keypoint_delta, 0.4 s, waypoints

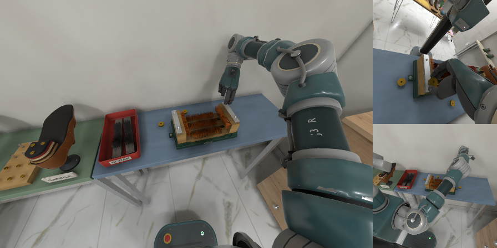R 196 363 476, 0 100 0, -31 0 -95, 22, tips 15 29 124, 24 65 125, 6 66 125, -10 43 56, -22 41 51. Base. Camera 1300, 0 75 66, 100 0 0

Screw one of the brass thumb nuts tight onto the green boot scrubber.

R499512499496500486505500514t501513497i499495499m500492497r500500500l500500500 B500500500
